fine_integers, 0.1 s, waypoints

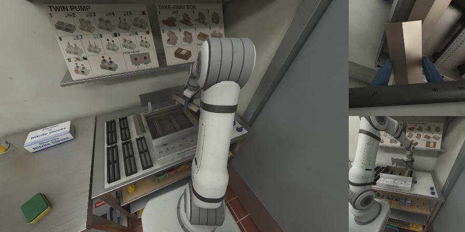R 552 -182 1070, 15 3 -99, -54 84 -5, 58. Base. Camera 2 121 1542, 68 -25 -68, -35 -94 0
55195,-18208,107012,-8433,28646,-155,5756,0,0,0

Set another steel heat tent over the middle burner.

50893,-11958,105943,-4075,30291,-12,4778,11,0,-1
